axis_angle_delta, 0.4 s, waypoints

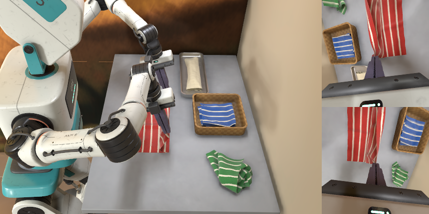R 457 -71 111, 29 -4 -96, 95 -10 29, 2. L 487 170 89, 27 -17 -95, -95 10 -29, 2. Base. Camera 357 -829 938, 8 72 -68, 99 -10 0

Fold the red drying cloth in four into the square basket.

right position: 3.4 -0.3 1.5; rotation: 0.08 1.00 0.01 2.1; gripper: 0.0
left position: 2.7 -0.3 0.9; rotation: -0.01 -1.00 0.02 0.3; gripper: 0.3
base: 0.0 0.0 0.0
